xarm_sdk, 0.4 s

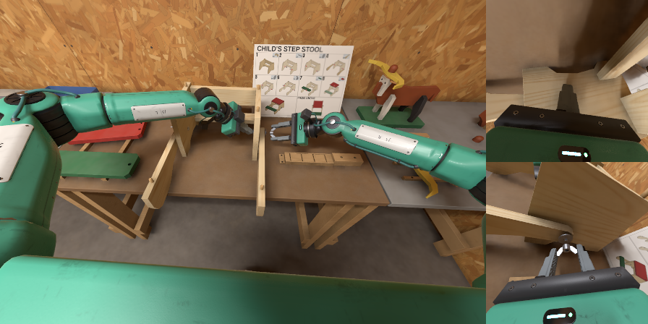R 661 -85 76, 30 84 -46, 85 -1 53, 39. L 662 16 79, 27 -62 -74, 94 0 34, 0. Base. Camera 133 4 537, 63 4 -78, 6 -100 0
right.set_servo_cartesian([660.8, -85.4, 75.9, 130.7, -45.6, 128.9])
right.set_gripper_position(301)
left.set_servo_cartesian([662.3, 16.2, 78.6, 155.2, 35.6, 74.9])
left.set_gripper_position(0)
base.move(0.0, 0.0, 0.0)

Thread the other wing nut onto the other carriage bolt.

right.set_servo_cartesian([661.8, -85.3, 74.6, 130.6, -45.5, 128.8])
right.set_gripper_position(227)
left.set_servo_cartesian([661.9, 15.7, 78.8, 155.2, 35.7, 74.8])
base.move(-0.1, -0.1, 0.0)
